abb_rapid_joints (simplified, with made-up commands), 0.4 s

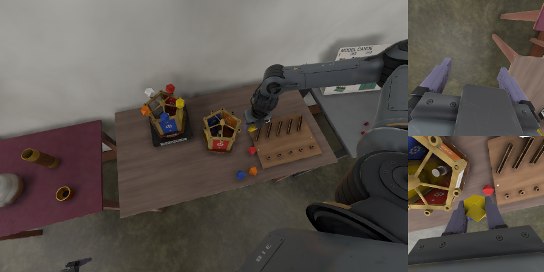R joints 69 82 -102 112 -61 -14 -29, 319 -446 232, 0 0 -100, -56 -83 0, 35. L joints -10 7 12 111 38 -105 7, 341 399 195, 1 0 -100, 82 -58 0, 94. Torso joints 639. Base. Camera 203 -41 957, 29 -28 -92, -69 -72 0
T_ROB_R: MoveAbsJ [69.5,82.5,-101.8,112.4,-60.6,-14.0,-29.2], v10, fine, tool0;
T_ROB_R: g_MoveTo 35.4;
T_ROB_L: MoveAbsJ [-10.4,7.4,11.8,110.9,38.4,-104.9,6.9], v10, fine, tool0;
T_ROB_L: g_MoveTo 94.0;
Set_torso [638.7];
Set_base [0.0,0.0,0.0];

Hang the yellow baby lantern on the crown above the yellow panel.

T_ROB_R: MoveAbsJ [77.7,68.8,-103.1,108.4,-67.6,-11.7,-20.1], v300, fine, tool0;
T_ROB_R: g_MoveTo 33.9;
T_ROB_L: MoveAbsJ [-10.5,7.5,11.8,111.2,38.4,-105.2,7.0], v10, fine, tool0;
Set_torso [637.1];
Set_base [0.1,0.1,0.0];
